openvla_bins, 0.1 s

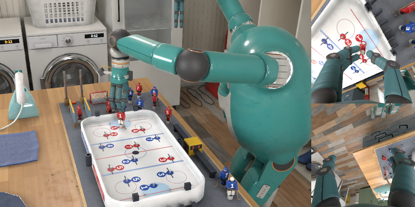R 98 -371 1726, -2 90 43, 2 43 -90, 126, tips 0 -75 146, 12 74 147, -12 74 147. L -121 9 1347, -3 92 39, 36 -35 86, 14, tips 0 16 145, 12 -15 146, -12 -15 146. Base. Camera 718, 1 -90 -43

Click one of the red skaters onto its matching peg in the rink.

128 128 128 128 128 128 255 128 128 128 128 128 128 128 128 128 127 120 136 128 124 125 57 128 129 128 128 127 128 128 127 128 128 128 128
